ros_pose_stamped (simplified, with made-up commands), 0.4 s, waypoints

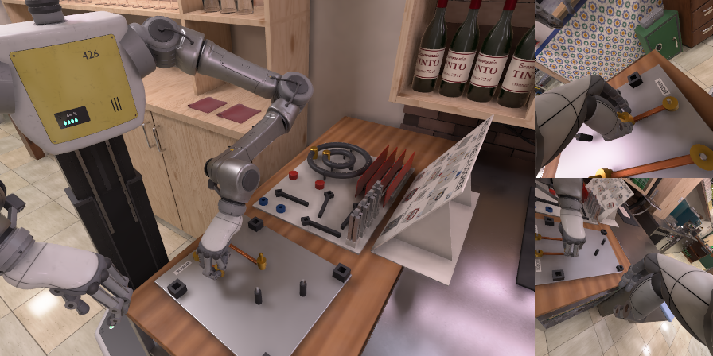R 564 -175 221, 0 -1 -100, 64 77 0, 38, tips 14 24 134, 25 78 135, 6 78 135, -11 78 131. L 491 77 42, 1 2 -100, -30 95 1, 16, tips 16 -33 134, 25 -65 135, 7 -67 135, -11 -45 62. Base. Camera 990 -164 676, -63 52 -58, 66 75 -5
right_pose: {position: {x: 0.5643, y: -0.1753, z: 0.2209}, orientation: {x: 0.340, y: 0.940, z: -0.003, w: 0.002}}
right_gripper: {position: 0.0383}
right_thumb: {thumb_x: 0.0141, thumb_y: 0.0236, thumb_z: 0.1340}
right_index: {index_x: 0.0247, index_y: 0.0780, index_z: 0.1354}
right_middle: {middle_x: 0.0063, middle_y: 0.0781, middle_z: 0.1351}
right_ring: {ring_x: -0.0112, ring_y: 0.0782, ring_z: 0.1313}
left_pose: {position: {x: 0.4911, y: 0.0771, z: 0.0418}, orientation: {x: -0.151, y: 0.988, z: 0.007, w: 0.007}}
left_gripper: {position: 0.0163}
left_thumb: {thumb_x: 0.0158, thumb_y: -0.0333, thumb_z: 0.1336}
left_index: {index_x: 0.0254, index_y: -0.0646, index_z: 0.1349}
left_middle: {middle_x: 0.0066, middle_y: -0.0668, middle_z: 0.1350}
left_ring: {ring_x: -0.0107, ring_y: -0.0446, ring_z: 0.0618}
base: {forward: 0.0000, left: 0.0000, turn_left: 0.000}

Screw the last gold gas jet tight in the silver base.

right_pose: {position: {x: 0.5642, y: -0.1765, z: 0.2209}, orientation: {x: 0.340, y: 0.940, z: -0.003, w: 0.002}}
right_thumb: {thumb_x: 0.0139, thumb_y: 0.0233, thumb_z: 0.1340}
right_index: {index_x: 0.0247, index_y: 0.0784, index_z: 0.1356}
right_middle: {middle_x: 0.0063, middle_y: 0.0784, middle_z: 0.1351}
left_pose: {position: {x: 0.4937, y: 0.0780, z: 0.0422}, orientation: {x: 0.225, y: 0.974, z: 0.004, w: 0.000}}
left_gripper: {position: 0.0014}
left_thumb: {thumb_x: 0.0157, thumb_y: -0.0432, thumb_z: 0.1308}
left_index: {index_x: 0.0246, index_y: -0.0605, index_z: 0.1338}
left_middle: {middle_x: 0.0066, middle_y: -0.0619, middle_z: 0.1333}
left_ring: {ring_x: -0.0107, ring_y: -0.0461, ring_z: 0.0602}
base: {forward: 0.0001, left: 0.0001, turn_left: 0.000}
